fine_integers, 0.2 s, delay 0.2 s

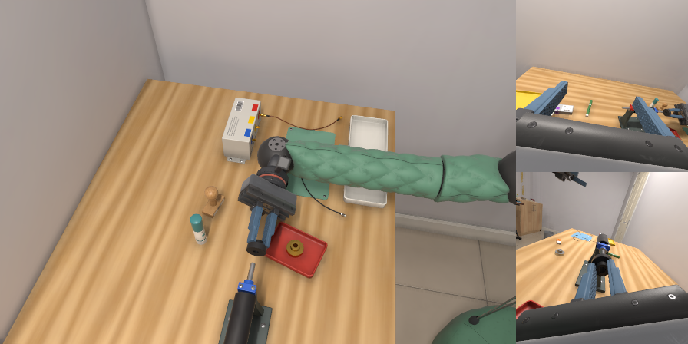R 846 -127 125, 18 98 -1, 85 -15 50, 19. L 757 340 322, 93 -32 -17, -32 -95 3, 110. Camera 835 228 823, 2 -60 -80, -100 -1 -1
84591,-12729,12519,-10842,-15446,-17054,1889,75745,34002,32175,22143,-3386,18533,11000

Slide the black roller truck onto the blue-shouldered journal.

84788,-11675,12569,-10797,-15410,-17041,123,75759,33981,32166,22144,-3398,18545,11000
